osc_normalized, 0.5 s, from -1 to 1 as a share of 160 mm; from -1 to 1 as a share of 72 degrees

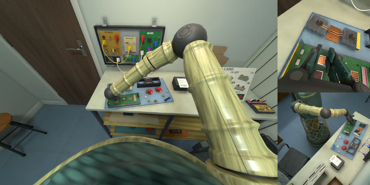R 594 360 56, 57 26 -78, 41 -91 0, 22. Camera 126 22 680, 65 18 -74, 27 -96 0

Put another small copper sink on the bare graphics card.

[0.001, 0.001, -0.011, 0.001, 0.000, -0.007, 0.33]
